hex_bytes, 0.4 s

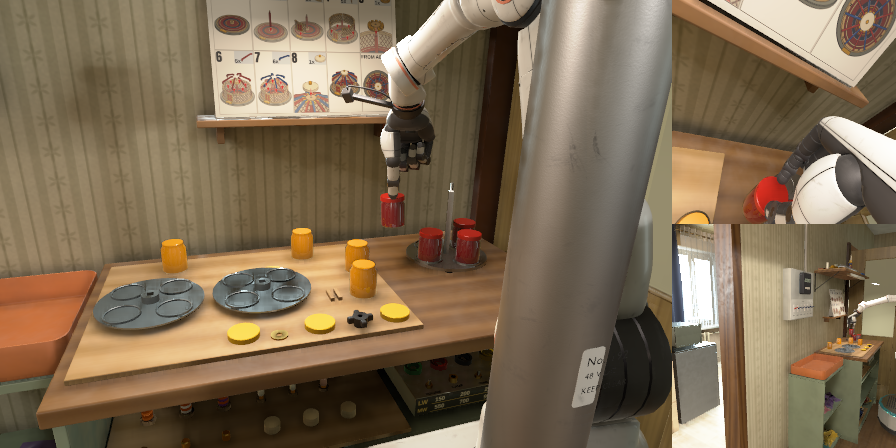R 135 250 1003, -1 100 0, 21 1 98, 15, tips 22 40 177, 22 89 178, 9 64 89, -15 61 79, -31 59 72. Base. Camera 443, 0 32 95, 100 -1 0

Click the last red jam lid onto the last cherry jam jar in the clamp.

592AF680B7EB807917FEC800800800800800800800800800800800800800800800800800800
